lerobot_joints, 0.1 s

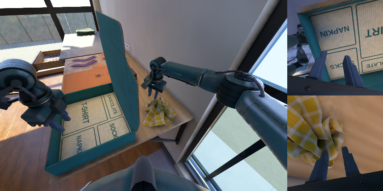R joints 83 11 -91 56 -97 78 -103, 604 -55 907, 12 6 -99, 50 86 11, 28. L joints 66 73 -58 130 -91 100 144, 347 292 998, 5 0 -100, 100 0 5, 34. Torso joints 404. Base. Head 0 41. Camera 113 0 1340, 75 0 -66, 0 -100 0
{"right_j1.pos": 83.4, "right_j2.pos": 10.6, "right_j3.pos": -90.9, "right_j4.pos": 56.0, "right_j5.pos": -96.9, "right_j6.pos": 77.5, "right_j7.pos": -103.4, "right_grip.pos": 26, "left_j1.pos": 66.2, "left_j2.pos": 73.3, "left_j3.pos": -57.7, "left_j4.pos": 129.9, "left_j5.pos": -91.4, "left_j6.pos": 99.9, "left_j7.pos": 144.5, "left_grip.pos": 31, "t1.pos": 404.1, "forward.pos": 0.0, "left.pos": 0.0, "turn_left.pos": 0.0, "pan.pos": 0.0, "tilt.pos": 41.4}

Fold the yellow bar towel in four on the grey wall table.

{"right_j1.pos": 83.0, "right_j2.pos": 9.4, "right_j3.pos": -91.4, "right_j4.pos": 54.6, "right_j5.pos": -96.9, "right_j6.pos": 76.8, "right_j7.pos": -113.1, "right_grip.pos": 26, "left_j1.pos": 66.1, "left_j2.pos": 73.3, "left_j3.pos": -57.7, "left_j4.pos": 129.9, "left_j5.pos": -91.4, "left_j6.pos": 99.8, "left_j7.pos": 144.4, "left_grip.pos": 31, "t1.pos": 404.1, "forward.pos": 0.1, "left.pos": -0.1, "turn_left.pos": 0.0, "pan.pos": 0.0, "tilt.pos": 41.4}
